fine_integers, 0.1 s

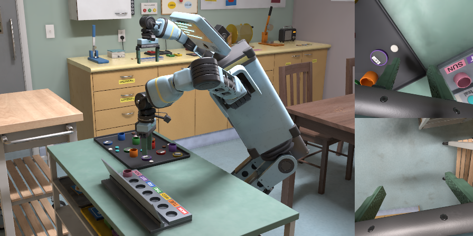R 524 -342 334, 1 0 -100, 76 65 1, 110. L 442 373 84, 1 1 -100, 18 98 1, 51. Base. Camera 223 1935 702, 6 -95 -29, -100 -6 0
52359,-34212,33441,13216,28454,73,11000,44203,37263,8355,2895,31202,195,5054,0,0,0

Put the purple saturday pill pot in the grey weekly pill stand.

52363,-34219,33459,13213,28450,84,11000,41852,32066,8309,2916,31217,127,5055,-4,1,0
